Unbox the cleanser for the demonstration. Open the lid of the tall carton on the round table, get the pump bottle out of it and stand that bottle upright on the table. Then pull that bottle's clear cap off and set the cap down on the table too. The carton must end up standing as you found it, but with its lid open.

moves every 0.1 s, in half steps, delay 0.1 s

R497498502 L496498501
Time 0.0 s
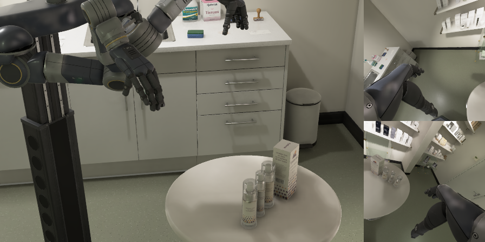C527 R471632546500600500577500436096t515488623i521606624m504606625r487607622l472604602e448639608 L540626664501599486437490423096t515512623i521394624m504394625r487393622l472396602e466617620

R498504501 L497502500
R497514500e499516498 L498514501e503516500
R496528501e499530498 L498530501e503532500
R498542501e500542500 L497542502e500542500
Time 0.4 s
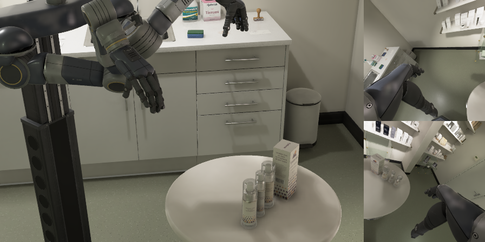C527 R471634546500600500577500436096t515488623i521606624m504606625r487607622l472604602e448641608 L540629664501599486437490423096t515512623i521394624m504394625r487393622l472396602e466618620

R498548501e500548500 L496548501e499546498
R498542501e500544500 L497542500e500544500
R496540501e499542498 L498540501e503544500
R496536501e499538498 L497536502e503540500
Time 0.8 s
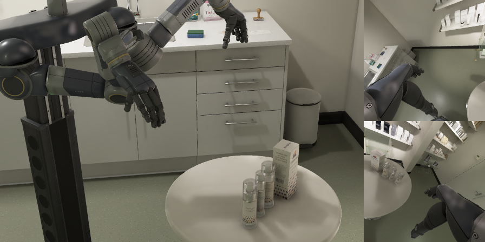C527 R471644546500600500577500436096t515488623i521606624m504606625r487607622l472604602e448650609 L540639663501599486437490423096t515512623i521394624m504394625r487393622l472396602e466628620

R497532502e500534497 L497532502e500534500
R498536501e500538500 L496534501e500538500
R497538500e500538500 L497536500e501540502
R497540500e500540497 L498538501e503542500
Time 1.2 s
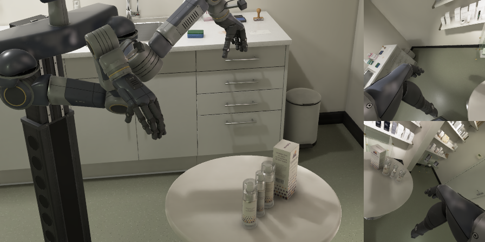C527 R471653546500600500577500436096t515488623i521606624m504606625r487607622l472604602e448659609 L540647664501599486437490423096t515512623i521394624m504394625r487393622l472396602e466636620

R497536502e500540497 L498538501e503540500
R497534502e500536497 L497536502e501538502
R498526501e500530497 L496526501e502534503
R498514501 L496512501
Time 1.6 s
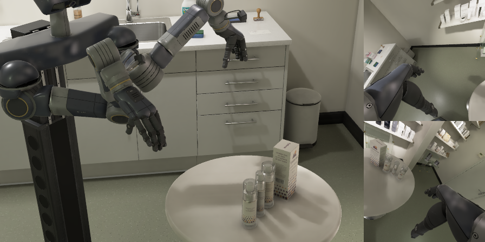C527 R471661546500600500577500436096t515488623i521606624m504606625r487607622l472604602e448667609 L540656664501599486437490423096t515512623i521394624m504394625r487393622l472396602e466645620

hold
R496498501
hold
hold
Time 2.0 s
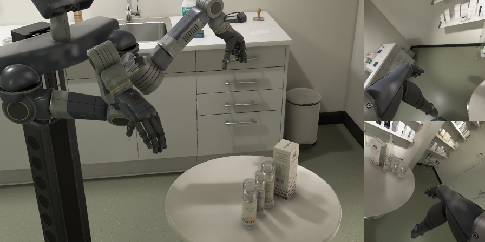C527 R471662546500600500577500436096t515488623i521606624m504606625r487607622l472604602e448669608 L540656664501599486437490423096t515512623i521394624m504394625r487393622l472396602e466647620

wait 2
Ri501500500r500487501l500497502
Ri502500500m501500500r500460494l502476507
Ri502500500m502500500r502440468l506444494
Rm502500500r503451451l507440465
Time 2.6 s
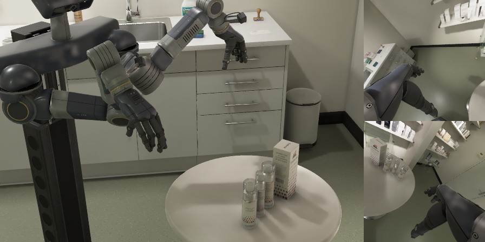C527 R471662546500600500577500436096t515488623i523605624m505606625r487576619l473587609e448669608 L540656664501599486437490423096t515512623i521394624m504394625r487393622l472396602e466647620

Rr503478455l504464454
Rl501493468
Rr500500492l500501487
Rr500500498l500501496
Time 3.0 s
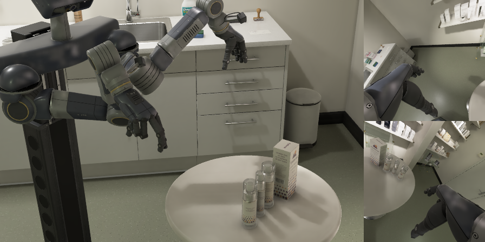C527 R471662546500600500577500436096t515488623i523606624m506606625r490540568l478539564e448669608 L540656664501599486437490423096t515512623i521394624m504394625r487393622l472396602e466647620

Rr500500498l501500498 Le514516502
Rr500500499l501500498 Le532536506
Le543546511
Rt500502501i500497501m500498500l500500499 Lt500499500i500501500m500502500r500502500l500501501e545548514
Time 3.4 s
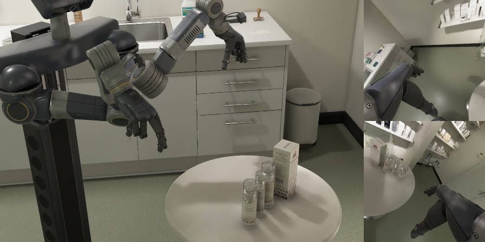C527 R471662546500600500577500436096t515488623i523606624m506606625r490540566l479539560e448669608 L540656664501599486437490423096t515512623i521394624m504394625r487393622l472396602e469651620

R503498508500500497500t500510501i500487501m500490500 L502504493496502498500t500496501i500505501m500505500r500505500l500503502e538542514
R511498515501500492500t500511501i500486501m500488500e501494522 L507510485490506497500t500495501i500506501m500505500r500505500e516522505
R519498523504498485500t500513501i501489500m500488500e500488540 L513516473485512496500t500496501i500503501m500501500r500504500l500503502e508516504
R526496533506498478500t500511500i501497500m500489500e497480554 L518522460481518494500t500491502i500504501m500501500
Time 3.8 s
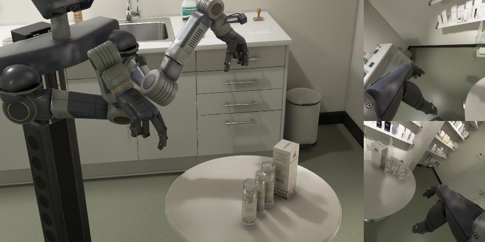C527 R473662548504600501577498436081t515498624i523592626m506596625r490540566l479539560e448669611 L541658661502598482435488425094t515508624i521400625m504398625r488398622l472398604e476659623

R535496541507498475500t500505500i500496500m500495500e494482559 L524530452477520492500t500498500i500501500
R540496545507498472500i500501500m501500500e491492559 L527532448471522491500t500493501i500504500m500503500r500501500e500520500
R542498544508496470500t500505500i500497500m500498500r500500499 L527532448471522491500t500503499i500499499m500502500
R543498545509496468500t499500500i500501500m500499500r499500500 L528532450473522490500
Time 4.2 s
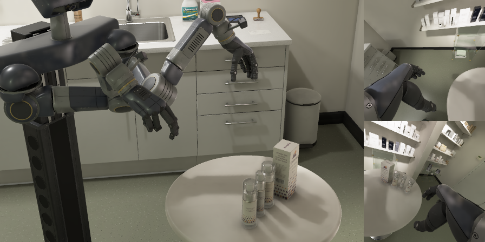C527 R482661557523597507577486437069t515505624i524589626m507589625r490540566l479539560e447665623 L547665650503593463423479440085t515502625i521403626m504400625r488400622l472400605e476662623

R542496544509498471500t500507500i500497500m500496500r500500499l500500499 L527530448473522490500e510532507
R539496543509498471500t500499500i500501500m500499500r500500501l500501500 L525530449471522491500i500499500e514536509
R539496543509496468500t500507500i500497500m500496500r500500499l500500499 L526532451471522491500e506526505
R540498545509496468500t500498500i500499500m500500499r500500501l500500501e483532535 L526532451471522491500e504520505
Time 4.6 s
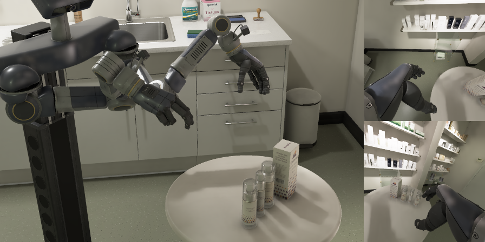C527 R493660567544589514574473438063t515509625i524588626m506586625r490540566l479539559e444669633 L554671637501583444413474459090t515506624i521401625m504400625r488400622l472400605e477668623

R539498543508498470500m500501500 L524530452473522490500
R540500540508498470500 L526530451473522490500
R541498542508496470500 L526530451473522490500
R539498543509496468500 L526532451471522491500
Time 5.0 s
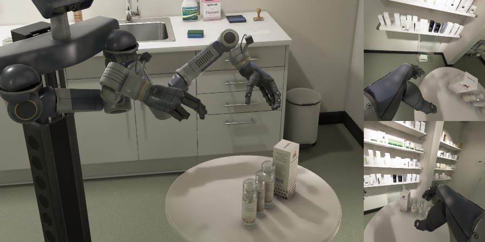C527 R503659577563575521567461437063t515508625i524586626m506587625r490540567l478539560e440676641 L560678626495570429406473481090t515506624i521401625m504400625r488400622l472400605e478671624

R539500543509498468500 L526532451472522493500
R541500542509498471500e472530530 L528532450473522490500
R542500544509496471500e473528527 L528532450473522490500
R542500544509496468500e472532523 L527532448471522491500
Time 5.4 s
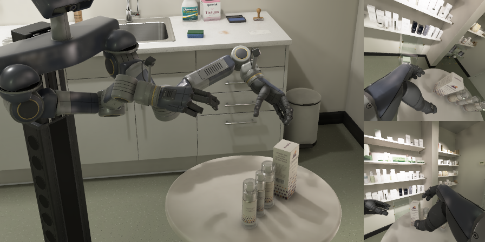C527 R513659587577558527559451436064t515508625i524586626m506587625r490540567l478539560e434683648 L566685614485554417403478503090t515506624i521401625m504400625r488400622l472400605e480674626

R544498542509498468500 L528532447471522491500
R545498544508498470500 L529534444473522490500
R543500545508498470500 L530536443474522492500
R542500544508498470500 L530536443474522492500e546508543
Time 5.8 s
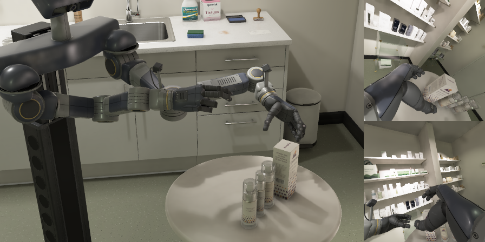C527 R524658597587537532548443434064t515508625i524586626m506587625r490540567l478539560e428690652 L573691602473537411404487524090t515506624i521401625m504400625r488400622l472400605e486676631

R538500539508498474500 L528532447476520491500e548508549
R532500534506498478500 L523526453480516493500e548508552
R523498525504498482500 L516520464486512495500
R513498515505498489500 L507512475490508497500
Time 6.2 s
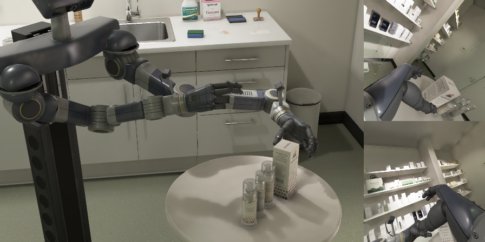C527 R533658605592519535539438431064t515508625i524586626m506587625r490540567l478539560e424699651 L579698591462523411408497539090t515506624i521401625m504400625r488400622l472400605e496678641

R503498508 L501506487495504496500
R498498504500500497500
hold
hold
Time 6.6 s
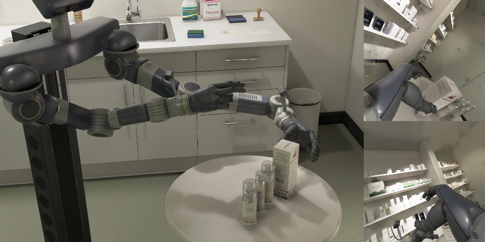C527 R535657607592515536537438430064t515508625i524586626m506587625r490540567l478539560e423702649 L580699589460521411409500541090t515506624i521401625m504400625r488400622l472400605e500679646

R496498498
hold
hold
R492496499 L493496500
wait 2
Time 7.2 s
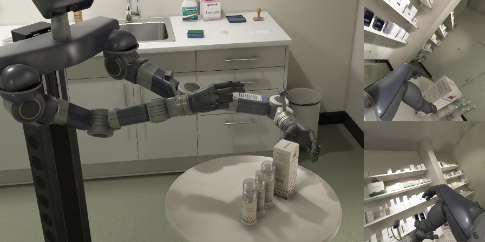C527 R534657606592515535537438430064t515508625i524586626m506587625r490540567l478539560e423702649 L580699589460521411409500541090t515506624i521401625m504400625r488400622l472400605e500679646

hold
hold
Le502508506
Le499522508
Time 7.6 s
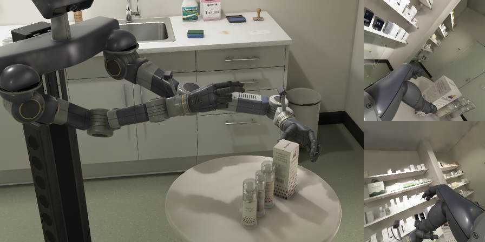C527 R534657606592515535537438430064t515508625i524586626m506587625r490540567l478539560e423702649 L580699589460521411409500541090t515506624i521401625m504400625r488400622l472400605e500679646

Le498530511
Le498530514
Le500530517
Le501528519
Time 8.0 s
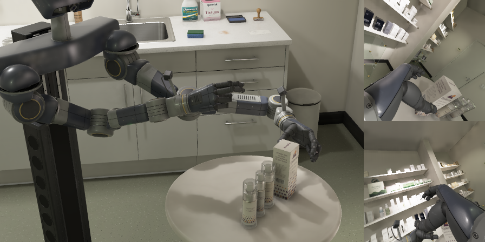C527 R534657606592515536537438430064t515508625i524586626m506587625r490540567l478539560e423702649 L580699589460521411409500541090t515506624i521401625m504400625r488400622l472400605e499685647

Le503526520
Le504526522
Le504522522
Le503522525
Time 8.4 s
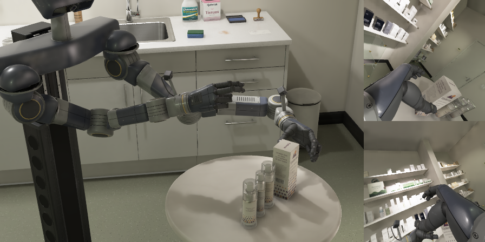C527 R534657606592515535537438431064t515508625i524586626m506587625r490540567l478539560e423702649 L579699589460521411409500541090t515506624i521401625m504400625r488400622l472400605e499691651

L496496501e505520526
Le505518526
Le507514527
Le509512528
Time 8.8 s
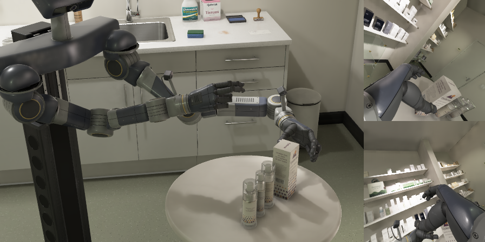C527 R534657606592515536537438430064t515508625i524586626m506587625r490540567l478539560e423702649 L579699589460521411409500541090t515506624i521401625m504400625r488400622l472400605e499696656

Le507510527
hold
hold
hold
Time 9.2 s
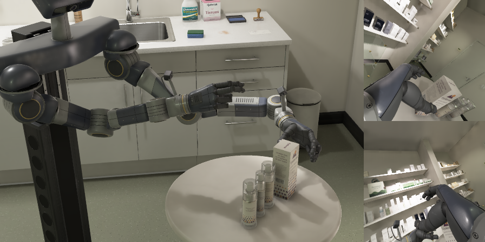C527 R534657606592515536537438430064t515508625i524586626m506587625r490540567l478539560e423702649 L579699589460521411409500541090t515506624i521401625m504400625r488400622l472400605e500699661

hold
Re502508489
Re499530468
Re499544451
Re498542447
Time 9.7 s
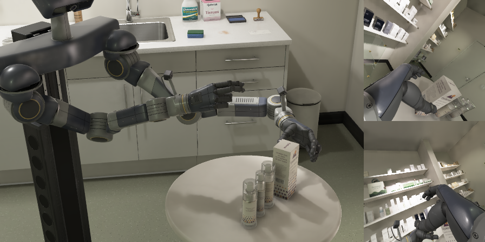C527 R534657607592515535537438431064t515508625i524586626m506587625r490540567l478539560e423705646 L579699589460521411409500541090t515506624i521401625m504400625r488400622l472400605e500698661

Re498538447
Re499534444
Re499530444
Re499524444
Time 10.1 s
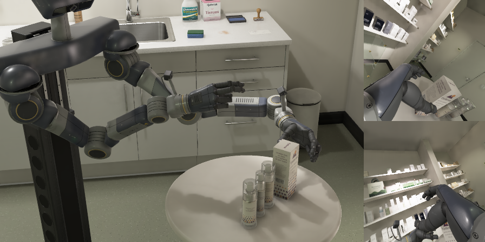C527 R534657606592515535537438431064t515508625i524586626m506587625r490540567l478539560e422714635 L579699589460521411409500541090t515506624i521401625m504400625r488400622l472400605e500699661

Re499520444
Re500518446
R497498500e500514446
Re500512446
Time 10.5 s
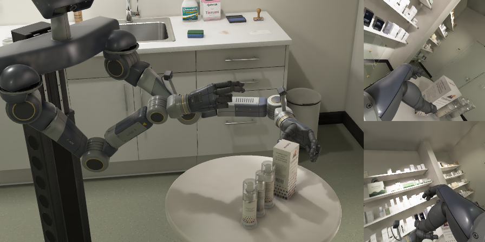C527 R534657606592515535536438431064t515508625i524586626m506587625r490540567l478539560e421719624 L579699589460521411409500541090t515506624i521401625m504400625r488400622l472400605e500699661

Re499508451
hold
R496498501
hold
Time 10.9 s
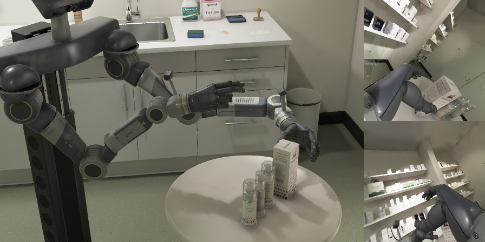C527 R534657606592515535536438430064t515508625i524586626m506587625r490540567l478539560e421720615 L579699589460521411409500541090t515506624i521401625m504400625r488400622l472400605e500699661

hold
hold
L487500485500502500500
L477504472500506500500t500495500i500505500m500504500r500504500l500502501
L472506466500508500500t500494500i500506500m500510500r500505500l501508504
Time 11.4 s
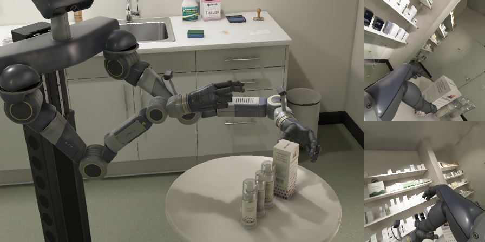C527 R534657607592515535537438431064t515508625i524586626m506587625r490540567l478539560e421720615 L579699588459521411409500542090t515506624i521401625m504400625r488400622l472400605e500699660

L470504462500508500500t500494500i500506500m500505500r500505500
L470506462500508500500t500495500i500505500m500505500r500505500l500502501
L471506464500508500500t500496500i500503500m500501500r500505500l500502501
L474504467500506500500t500491501i500505501m500503500
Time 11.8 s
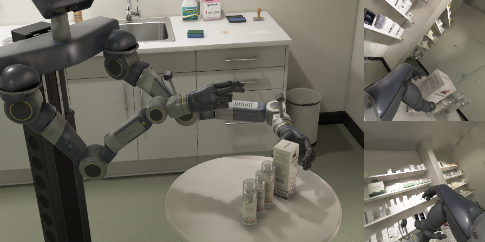C527 R534657606592515535537438430064t515508625i524586626m506587625r490540567l478539560e421720615 L573701580454521414412500547076t515499624i521408625m504408625r488406622l472407608e499698657

L478504474500504500500t500497500i500502500m500501500
L487502485t500501500i500501500m500501500
Li500499500
hold
